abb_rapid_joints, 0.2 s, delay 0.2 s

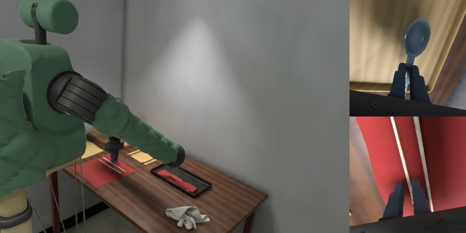R joints 53 10 -91 96 52 -87 -2, 557 202 37, 0 -1 -100, -100 -1 0, 15. L joints 23 41 -25 94 42 -87 -68, 791 433 89, 21 -1 -98, 98 1 21, 9. Torso joints 856. Base. Camera -443 -1088 957, 71 60 -35, 67 -74 9
T_ROB_R: MoveAbsJ [53.0,9.7,-91.2,96.2,52.3,-87.0,-2.4], vmax, fine, tool0;
T_ROB_R: g_MoveTo 15.2;
T_ROB_L: MoveAbsJ [23.1,41.1,-24.9,93.7,41.7,-86.6,-68.2], vmax, fine, tool0;
T_ROB_L: g_MoveTo 8.8;
Set_torso [855.6];
Set_base [0.0,0.0,0.0];

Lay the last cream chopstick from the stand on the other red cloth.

T_ROB_R: MoveAbsJ [52.4,14.7,-87.8,101.7,52.5,-89.6,6.7], vmax, fine, tool0;
T_ROB_L: MoveAbsJ [22.4,39.4,-26.9,97.7,39.6,-89.1,-63.8], vmax, fine, tool0;
T_ROB_L: g_MoveTo 6.7;
Set_base [0.1,0.0,0.0];
